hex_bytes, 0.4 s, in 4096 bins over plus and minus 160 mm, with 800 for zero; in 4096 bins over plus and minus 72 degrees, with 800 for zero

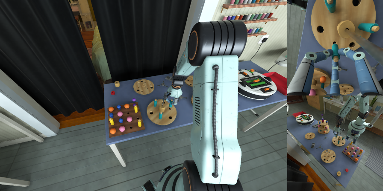R 200 637 517, 0 100 0, -18 0 98, 16, tips 0 -14 146, 15 8 146, -15 8 146. Base. Camera 745, 0 74 67, 100 0 0

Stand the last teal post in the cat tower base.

7F87ED81A800800800FDB800800800800800800800800800800800800
